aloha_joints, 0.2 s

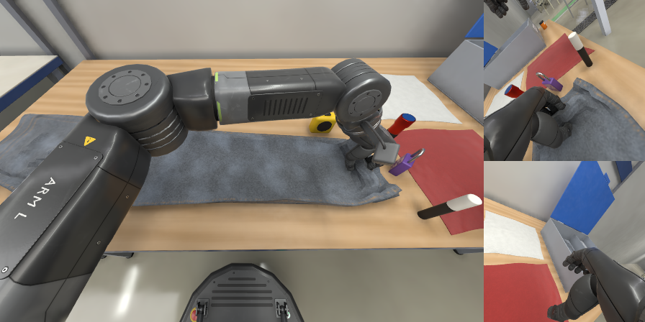R joints 135 97 -70 123 63 -103 49, 399 -527 202, 24 -20 -95, 73 -61 31, 78, tips 15 0 124, 21 93 126, 4 93 125, -13 93 122, -27 92 108. L joints 116 -12 -90 73 101 -53 -6, 438 -277 16, 0 -2 -100, 0 100 -2, 10, tips 16 -38 122, 21 -63 125, 4 -64 125, -13 -64 121, -27 -65 109. Torso joints 102. Base. Head 0 38. Camera 228 -3 350, 56 0 -83, 0 -100 0
[2.018, -0.214, -1.566, 1.275, 1.771, -0.916, -0.099, 0.11, 0.016, -0.038, 0.122, 0.021, -0.063, 0.125, 0.004, -0.064, 0.125, -0.013, -0.064, 0.121, -0.027, -0.065, 0.109, 2.363, 1.691, -1.224, 2.149, 1.099, -1.793, 0.859, 0.82, 0.015, 0.000, 0.124, 0.021, 0.093, 0.126, 0.004, 0.093, 0.125, -0.013, 0.093, 0.122, -0.027, 0.092, 0.108, 0.102, 0.000, 0.000, 0.000, 0.001, 0.665]

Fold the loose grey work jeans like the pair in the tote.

[2.013, -0.216, -1.573, 1.273, 1.769, -0.918, -0.101, 0.17, 0.016, -0.037, 0.122, 0.021, -0.061, 0.124, 0.004, -0.062, 0.125, -0.013, -0.060, 0.121, -0.027, -0.062, 0.109, 2.363, 1.690, -1.223, 2.148, 1.099, -1.794, 0.858, 0.82, 0.015, 0.000, 0.124, 0.021, 0.093, 0.126, 0.004, 0.093, 0.125, -0.013, 0.094, 0.122, -0.027, 0.095, 0.107, 0.101, 0.000, 0.000, 0.000, 0.003, 0.664]
